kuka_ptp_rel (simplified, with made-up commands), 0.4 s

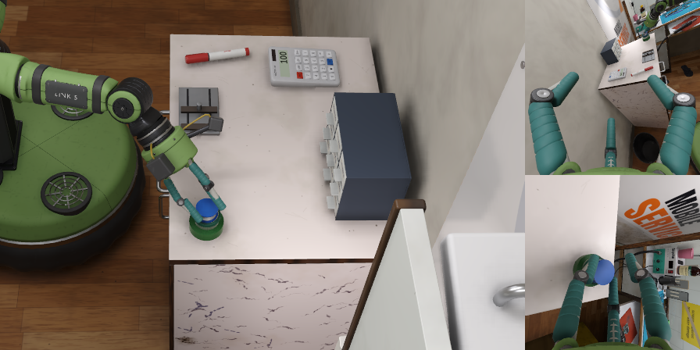R joints -18 58 28 87 35 -49 121, 445 -693 71, 60 -50 -63, 49 -40 78, 46. L joints 18 30 5 130 -87 74 -27, 429 93 289, 34 -92 -18, -94 -34 -4, 102. Torso joints 777. Camera 382 -1560 1326, 10 59 -80, 99 -6 8

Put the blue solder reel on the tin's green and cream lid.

R: PTP_REL {A1 -0.11, A2 -0.05, A3 0.13, A4 0.18, A5 -0.04, A6 -0.10, A7 0.04}
R: GRIP(61.3)
